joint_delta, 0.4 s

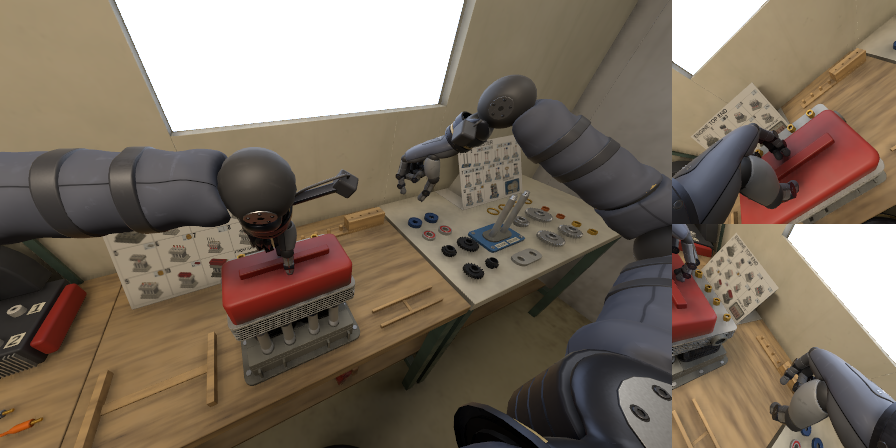R joints 89 82 -61 110 96 -80 5, 469 -372 354, 1 -1 -100, 91 41 0, 16, tips 15 25 125, 15 69 126, 6 44 74, -10 40 66, -22 39 59. L joints 113 11 -90 111 81 -90 99, 424 -61 309, -8 -1 -100, -100 3 8, 37, tips 15 -22 125, 23 -73 125, 7 -75 125, -10 -41 65, -21 -40 58. Torso joints 677. Base. Head -23 39. Camera 126 -34 620, 72 -31 -63, -39 -92 0

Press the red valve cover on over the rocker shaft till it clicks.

R501501501501501499501499t500500500i500500500m500500500r500500500l500500500 L513503518486524487481503t500501499i501496501m500501501r500501501l500501501 B500500500 E501500
